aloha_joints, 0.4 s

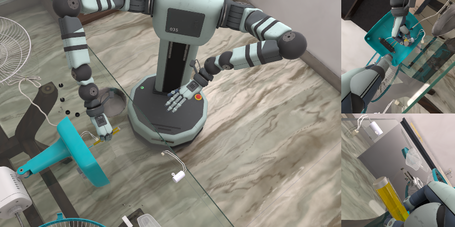R joints 122 41 22 99 -2 0 -73, 573 -222 58, 17 4 -98, 76 62 16, 0, tips 14 36 103, 14 42 104, 5 38 52, -9 36 47. L joints 121 33 44 144 15 49 -50, 386 35 101, 23 -18 -96, -74 60 -29, 25, tips 47 -87 62, 23 -122 80, 4 -126 89, -15 -121 82. Torso joints 638. Camera 1059 -27 1133, -51 3 -86, -13 99 11
[2.104, 0.576, 0.770, 2.514, 0.264, 0.852, -0.867, 0.30, 0.047, -0.087, 0.062, 0.023, -0.122, 0.080, 0.004, -0.126, 0.089, -0.015, -0.121, 0.082, 2.122, 0.715, 0.390, 1.732, -0.035, 0.005, -1.268, 0.00, 0.014, 0.036, 0.103, 0.014, 0.042, 0.104, 0.005, 0.038, 0.052, -0.009, 0.036, 0.047, 0.638]

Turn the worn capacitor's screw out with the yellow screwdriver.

[2.104, 0.576, 0.770, 2.514, 0.265, 0.851, -0.866, 0.30, 0.047, -0.087, 0.063, 0.023, -0.122, 0.080, 0.004, -0.129, 0.086, -0.015, -0.121, 0.082, 1.959, 0.895, 0.419, 1.765, -0.404, 0.107, -1.455, 0.00, 0.015, 0.062, 0.089, 0.020, 0.016, 0.087, 0.005, 0.038, 0.052, -0.009, 0.036, 0.047, 0.638]
